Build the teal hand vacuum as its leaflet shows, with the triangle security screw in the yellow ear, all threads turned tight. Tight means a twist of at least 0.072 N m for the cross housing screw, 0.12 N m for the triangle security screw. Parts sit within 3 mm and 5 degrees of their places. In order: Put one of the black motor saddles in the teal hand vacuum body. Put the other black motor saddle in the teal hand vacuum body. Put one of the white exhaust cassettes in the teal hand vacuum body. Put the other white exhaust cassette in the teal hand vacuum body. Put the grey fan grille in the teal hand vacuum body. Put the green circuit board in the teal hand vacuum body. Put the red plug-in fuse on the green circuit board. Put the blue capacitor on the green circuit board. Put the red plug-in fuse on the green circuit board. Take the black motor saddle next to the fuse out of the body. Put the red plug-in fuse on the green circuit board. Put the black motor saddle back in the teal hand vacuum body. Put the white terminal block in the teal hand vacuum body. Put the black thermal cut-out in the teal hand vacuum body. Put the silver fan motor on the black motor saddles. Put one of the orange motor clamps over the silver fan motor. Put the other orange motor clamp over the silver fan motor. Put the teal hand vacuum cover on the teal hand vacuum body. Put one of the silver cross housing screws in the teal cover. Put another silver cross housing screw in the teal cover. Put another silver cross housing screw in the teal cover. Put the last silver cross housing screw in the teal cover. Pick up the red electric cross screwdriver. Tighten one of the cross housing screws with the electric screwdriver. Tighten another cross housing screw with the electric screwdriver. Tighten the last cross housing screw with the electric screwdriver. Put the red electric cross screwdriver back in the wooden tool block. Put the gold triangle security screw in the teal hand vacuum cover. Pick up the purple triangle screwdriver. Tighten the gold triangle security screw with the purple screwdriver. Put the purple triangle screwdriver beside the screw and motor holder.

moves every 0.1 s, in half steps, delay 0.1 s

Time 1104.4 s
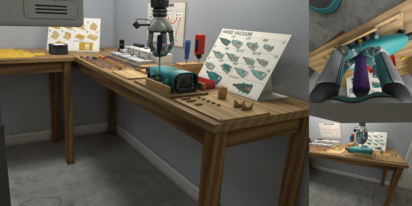C516 R507544591505600501588495548019t500481645i519494646m511514645r490513644l484495645e460414527

R498498496500598500500t501520488
R499498497501600498500t501520488
R499498497501602498500t501520488
R498498496502604501500t501520488
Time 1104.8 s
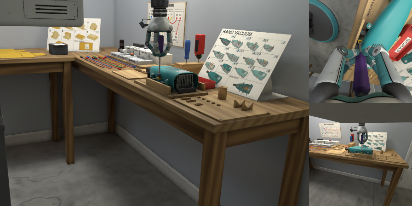C516 R507544591505600497597494475019t500481645i519494646m511514645r490513644l484495645e460415528

R499498497502606501500t501520487m492485490
R499498497500608500500t501520487
R499498497500608500500t501520488
R498498496500608500500t501520488
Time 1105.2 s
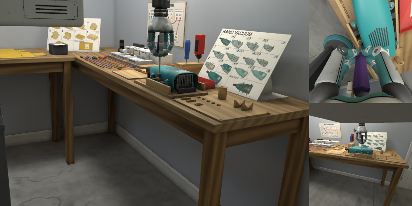C516 R507544591501600494549495413019t500481645i519494646m511514645r490513644l484495645e462416529

R499498497500608500500t501520488
R499498497500606500500t501520488
R499498497500598500500t501520488
R499494497500560500500t501520488
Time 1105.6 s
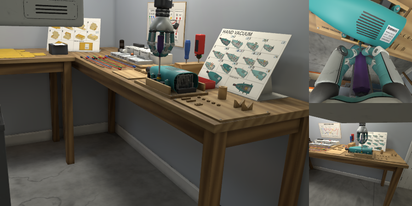C516 R507544591497600495473495404019t500481645i519494646m511514645r490513644l484495645e463417528

R498488496t501520488
R498486496501498498500t501520488
R499488497501484498500t501520488
R499492497500446500500t501520488
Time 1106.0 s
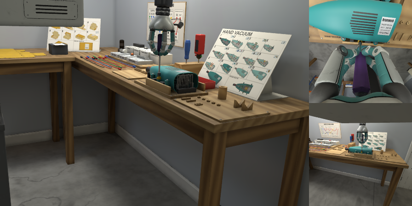C516 R506542591497600496469495405019t500481645i519494646m511514645r490513644l484495645e462416528

R498494499500408500500t501520488
R498496499500392500500t501520488
R499498497500390500500t501520488
R500498496500390500500t501520488
